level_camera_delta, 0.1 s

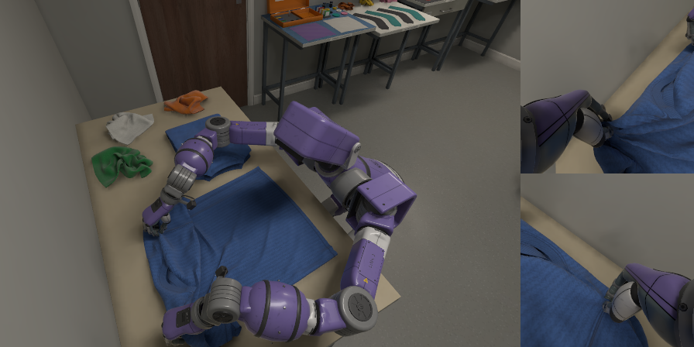R -316 864 541, -3 100 -2, -88 -3 -48, 0, tips 14 47 120, 17 58 125, 3 56 124, -13 53 122. L -180 822 231, -7 100 -1, 99 7 15, 0, tips 17 -47 121, 24 -58 126, 5 -54 124, -13 -49 121. Base. Camera 1697, 1 73 69, 100 -2 0

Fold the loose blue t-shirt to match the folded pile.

R500496500t505526485i503479491m501491496r500500500 L500500500t503471483i495525488m500509495r500500500
